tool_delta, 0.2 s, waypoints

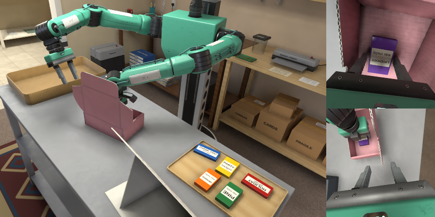R -372 490 949, 37 90 -23, -52 0 -86, 50. L -178 688 934, 0 100 0, -52 0 -85, 67. Base. Camera 1528, 3 55 84, 100 -6 0

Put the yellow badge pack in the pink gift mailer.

R501501500500500500500 L500500486500500499500 B500500500
